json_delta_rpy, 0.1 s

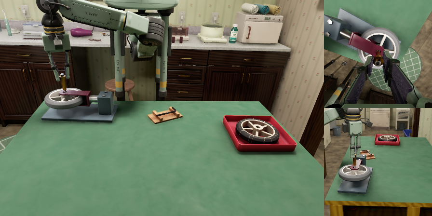R 632 -306 168, 0 0 -100, 36 -93 0, 22. Base. Camera 1481 -32 486, -87 11 -48, 10 99 4

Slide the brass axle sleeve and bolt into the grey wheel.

{"arm": {"position": {"x": 0.2, "y": 0.3, "z": -2.3}, "grip": 0.00}}
